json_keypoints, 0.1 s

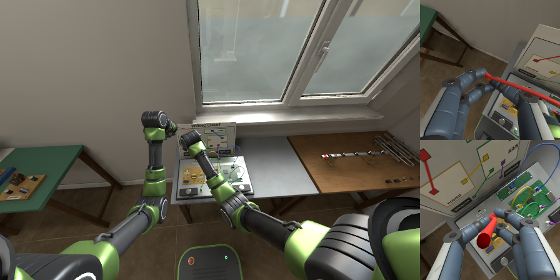R 657 44 982, 31 -29 -90, -53 -84 9, 0, tips 0 -6 143, 12 15 148, -12 -3 141. L 664 208 1099, 35 40 -85, 39 -89 -26, 0, tips 0 7 142, 12 -14 148, -12 4 141. Base. Camera 114 -5 1668, 67 -5 -74, -7 -100 0
{"right": {"points": [619.4, 79.1, 1091.0, 662.1, 52.5, 981.6, 651.4, 35.6, 983.3], "thumb": [0.0, -6.5, 143.4], "index": [11.5, 14.9, 147.7], "middle": [-11.5, -2.6, 141.4]}, "left": {"points": [622.0, 159.9, 1201.0, 667.7, 199.1, 1096.7, 660.0, 216.8, 1101.9], "thumb": [0.0, 6.8, 142.3], "index": [11.5, -14.5, 147.9], "middle": [-11.5, 4.1, 141.1]}, "base": [0.0, 0.0, 0.000]}

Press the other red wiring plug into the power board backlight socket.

{"right": {"points": [630.3, 98.3, 1062.3, 670.6, 69.8, 952.5, 659.3, 53.4, 954.4], "thumb": [0.0, 16.1, 130.3], "index": [11.5, -18.8, 128.9], "middle": [-11.5, -14.6, 133.9]}, "left": {"points": [633.6, 201.9, 1153.0, 679.5, 231.7, 1045.7, 671.4, 249.7, 1049.1], "thumb": [0.0, -16.9, 127.7], "index": [11.5, 14.5, 133.6], "middle": [-11.5, 14.9, 134.3]}, "base": [0.0, 0.1, 0.000]}
